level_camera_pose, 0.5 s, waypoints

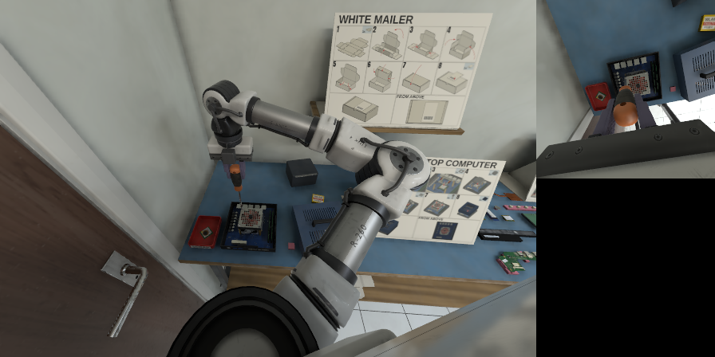R -97 376 396, 0 100 0, 100 0 -4, 31. Base. Head -16 45. Camera 620, 0 71 71, 100 0 0
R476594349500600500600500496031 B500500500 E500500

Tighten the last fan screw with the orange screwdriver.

R475594349501600501543499590021
